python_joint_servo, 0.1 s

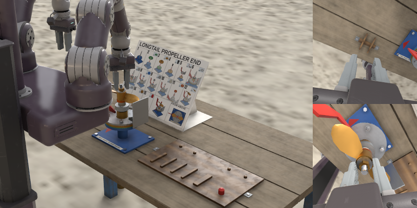R joints -38 46 15 80 1 39 -27, 431 102 218, 0 1 -100, 90 -44 -1, 30. L joints 33 31 6 103 0 40 -18, 401 414 307, 0 0 -100, 26 -96 0, 30. Torso joints 858. Base. Camera -705 -1216 945, 64 64 -42, 71 -71 0
right.servo_j([-0.659, 0.805, 0.259, 1.394, 0.020, 0.676, -0.467])
right.gripper.move(0.030)
left.servo_j([0.583, 0.540, 0.099, 1.800, 0.001, 0.697, -0.318])
left.gripper.move(0.030)
torso.move(0.858)
base.move(0.000, 0.000, 0.000)

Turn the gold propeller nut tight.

right.servo_j([-0.663, 0.808, 0.262, 1.383, 0.008, 0.687, -0.968])
